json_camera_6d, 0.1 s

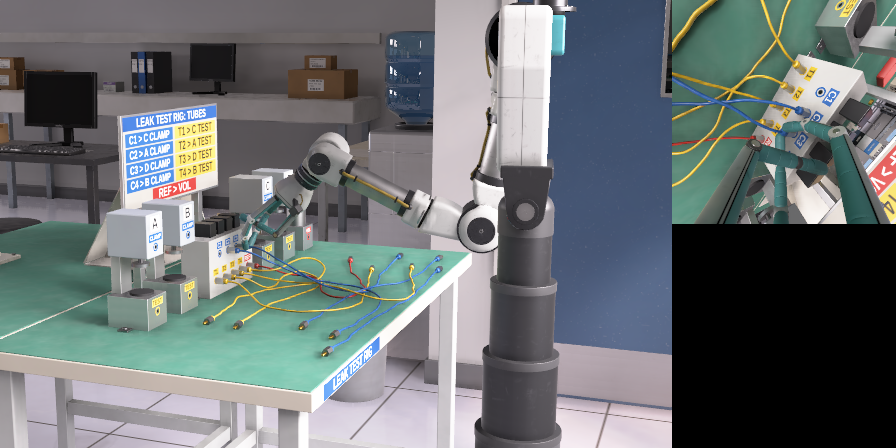R -198 48 2279, -63 69 35, -70 -70 12, 34, tips 0 53 154, 9 -1 197, -8 -2 197. Base. Camera 562, 0 -98 -18
{"arm": {"position": [-0.198, 0.048, 2.279], "rotation": [-0.329, 0.171, -0.929, -0.702, -0.702, 0.119], "gripper": 0.034, "thumb": [0.000, 0.053, 0.154], "index": [0.009, -0.001, 0.197], "middle": [-0.008, -0.002, 0.197]}, "base": [0.000, 0.000, 0.000]}

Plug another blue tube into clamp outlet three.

{"arm": {"position": [-0.211, 0.044, 2.284], "rotation": [-0.329, 0.172, -0.929, -0.697, -0.707, 0.116], "gripper": 0.034, "thumb": [0.000, 0.053, 0.154], "index": [-0.010, 0.002, 0.193], "middle": [0.011, 0.001, 0.193]}, "base": [0.000, 0.000, 0.000]}
